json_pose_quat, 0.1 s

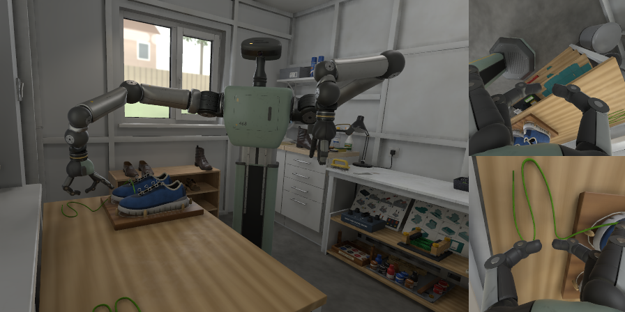R 450 -626 856, -18 -8 -98, -79 61 9, 15, tips 0 -17 129, 23 103 129, 0 15 130, -23 102 129. L 416 258 1045, 0 1 -100, 100 0 0, 15, tips 0 17 129, 23 -102 129, 0 -16 131, -23 -103 129. Base. Camera 1380 125 1216, -97 -17 -17, -18 98 5
{"right": {"position": [0.450, -0.626, 0.856], "rotation": [0.098, 0.441, -0.892, -0.005], "gripper": 0.015, "thumb": [0.000, -0.017, 0.129], "index": [0.023, 0.103, 0.129], "middle": [0.000, 0.015, 0.130], "ring": [-0.023, 0.102, 0.129]}, "left": {"position": [0.416, 0.258, 1.045], "rotation": [0.005, -0.707, -0.707, -0.002], "gripper": 0.015, "thumb": [0.000, 0.017, 0.129], "index": [0.023, -0.102, 0.129], "middle": [0.000, -0.016, 0.131], "ring": [-0.023, -0.103, 0.129]}, "base": [0.000, 0.000, 0.000]}

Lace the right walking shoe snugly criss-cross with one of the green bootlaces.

{"right": {"position": [0.440, -0.682, 0.845], "rotation": [0.101, 0.490, -0.866, 0.009], "gripper": 0.014, "index": [0.023, 0.102, 0.129]}, "left": {"position": [0.417, 0.258, 1.045], "ring": [-0.023, -0.102, 0.130]}}
